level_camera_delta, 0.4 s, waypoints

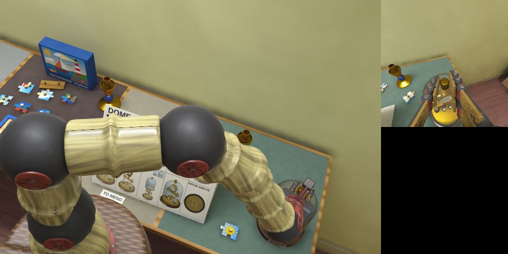R 413 986 554, 47 59 66, 81 0 -58, 21. Base. Camera 1245, 7 79 61, 100 -9 0

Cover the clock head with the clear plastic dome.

R499512500500500500491 B500500500
